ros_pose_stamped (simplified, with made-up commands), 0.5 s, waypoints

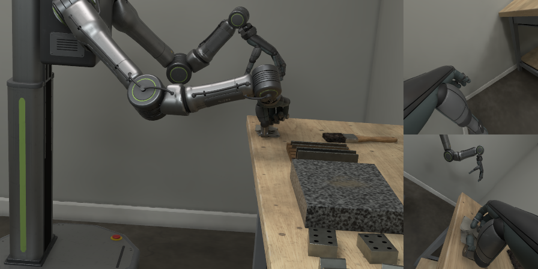R 697 -424 158, 11 22 -97, 17 95 24, 9, tips 21 36 127, 21 75 129, 7 52 88, -12 48 79, -26 46 71. L 729 265 200, 0 0 -100, -100 0 0, 114, tips 18 13 147, 25 -124 148, 5 -124 149, -15 -125 145, -33 -123 122. Camera 520 -2346 690, -1 96 -28, 100 2 6
right_pose: {position: {x: 0.6968, y: -0.4239, z: 0.1581}, orientation: {x: 0.094, y: 0.988, z: 0.118, w: 0.045}}
right_gripper: {position: 0.0095}
right_thumb: {thumb_x: 0.0206, thumb_y: 0.0364, thumb_z: 0.1275}
right_index: {index_x: 0.0212, index_y: 0.0753, index_z: 0.1295}
right_middle: {middle_x: 0.0074, middle_y: 0.0520, middle_z: 0.0880}
right_ring: {ring_x: -0.0118, ring_y: 0.0476, ring_z: 0.0788}
right_little: {little_x: -0.0255, little_y: 0.0464, little_z: 0.0705}
left_pose: {position: {x: 0.7287, y: 0.2647, z: 0.2000}, orientation: {x: -0.707, y: 0.707, z: 0.002, w: 0.000}}
left_gripper: {position: 0.1142}
left_thumb: {thumb_x: 0.0179, thumb_y: 0.0126, thumb_z: 0.1470}
left_index: {index_x: 0.0251, index_y: -0.1241, index_z: 0.1484}
left_middle: {middle_x: 0.0048, middle_y: -0.1245, middle_z: 0.1491}
left_ring: {ring_x: -0.0149, ring_y: -0.1253, ring_z: 0.1446}
left_little: {little_x: -0.0334, little_y: -0.1229, little_z: 0.1224}

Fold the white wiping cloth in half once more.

right_pose: {position: {x: 0.6982, y: -0.4247, z: 0.1566}, orientation: {x: 0.095, y: 0.988, z: 0.117, w: 0.045}}
right_gripper: {position: 0.0097}
right_thumb: {thumb_x: 0.0206, thumb_y: 0.0367, thumb_z: 0.1283}
right_index: {index_x: 0.0214, index_y: 0.0750, index_z: 0.1293}
right_middle: {middle_x: 0.0074, middle_y: 0.0514, middle_z: 0.0879}
right_ring: {ring_x: -0.0119, ring_y: 0.0476, ring_z: 0.0790}
right_little: {little_x: -0.0256, little_y: 0.0463, little_z: 0.0708}
left_pose: {position: {x: 0.7291, y: 0.2649, z: 0.1997}, orientation: {x: -0.707, y: 0.707, z: 0.001, w: 0.000}}
